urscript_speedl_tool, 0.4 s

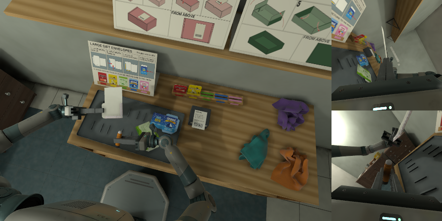R -247 963 202, -99 15 8, 16 80 57, 22. L -327 905 343, 99 -11 0, -10 -94 -32, 0. Base. Camera 1131, 1 93 36, 100 -1 0

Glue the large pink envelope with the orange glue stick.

speedl(in_tool([0.014, 0.185, 0.124, -0.04, -0.18, -1.48]), a=5) # right
rq_move(255) # right
speedl(in_tool([0.001, -0.001, 0.000, 0.00, 0.00, 0.00]), a=5) # left
rq_move(255) # left
set_base([0.000, 0.000, 0.000])
